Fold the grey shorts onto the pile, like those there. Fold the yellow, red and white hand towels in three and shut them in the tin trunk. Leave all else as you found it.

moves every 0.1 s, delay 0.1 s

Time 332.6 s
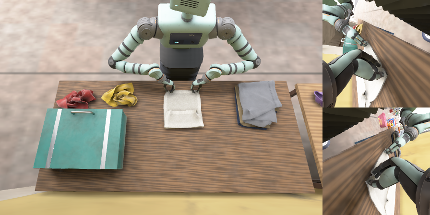C570 R510779380500591458600500500013t513526604i517554605m504550605e419750420 L556779380499591458600500499010t512472605i517446605m504452606e648748418

R501501500t500504500m500495500 L499500500t500494500m500507499
R501501500t500505500i501502501m500495500 L498500500t500493499
R501501500t500505500m500495500 L498501500t500492499m500507499
R501501500t500506500m500494500 Lt501492499m500506499
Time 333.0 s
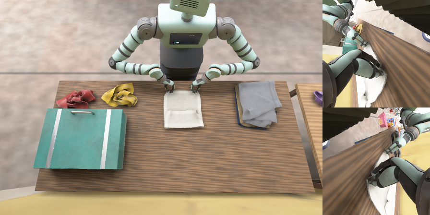C570 R510779380500590457600500500008t512529605i517553605m503545606e419750420 L556779380500591458600500499004t512469605i517448605m503457606e648749417

Rt500507500m500494500 Lt501494499i501500500m500503499
Rt501504499i500502501m500497499 Lt502481492i500510497m501508495
R500501500t502519493i500492498m501493496 L500501500t504470484i500518493m501510493
Rt504532485i499483494m501488493 L499502500t505465479i499523490m501512493
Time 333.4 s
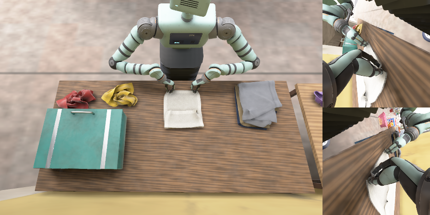C570 R511779380500590457600500500007t512529606i517553605m503544606e420750419 L556779380500591458600500499000t513463604i517448605m504461605e648749417

Rt505538478i499478490m501486492 Lt504470481
Rt505536479 Lt504471482
Lm500506496
Ri499483492
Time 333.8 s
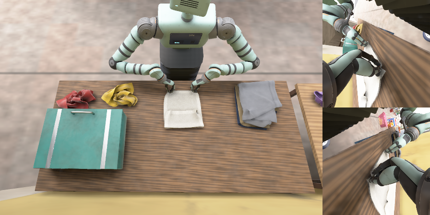C570 R511779380500590457600500500001t512532605i517547604m503543606e420750419 L556779379499591458600500499000t513459603i519448605m504469601e647749417

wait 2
R500497499 L500498500
R500492499 L500493500
R499486498 L500486499
R499481497 L501480498
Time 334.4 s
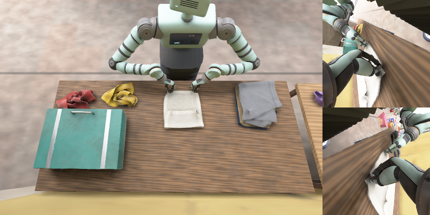C570 R510776379500591458600500500000t512532605i517546604m503544606e419749417 L556776379500591458600500499000t513457602i519448605m504468601e648747415

R500478495 L501479496
R500479494501500500500 L500480495
R500481493502501500500 L500481494501500499500
R500481492504501500500 L500481492503500499500
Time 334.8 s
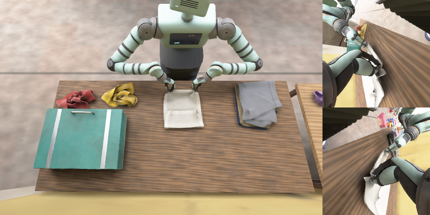C570 R511768376499591459600500499000t512532605i517546604m503544606e419743411 L556768376500591458600499499000t513457602i519448605m504468601e648741409

R500482490505500500500 L500482490505500500500
R500483489505500500500 L500483489505500500500
R499484487505500500500 L500484487505500500500
R499484485505500500500 L500484485505500500500
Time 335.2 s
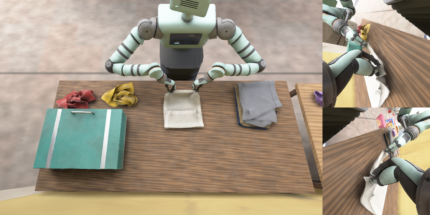C570 R510761371499594466600500499000t512532605i517546604m503544606e420735404 L555761371500594466600499499000t513457602i519448605m504468601e647734402

R500485484505500500500 L500485485505500500500
R500487485505500500500 L500487485505500500500
R500489487504500500500 L500489486504500500500
R500491490503500500500 L500491490503500500500
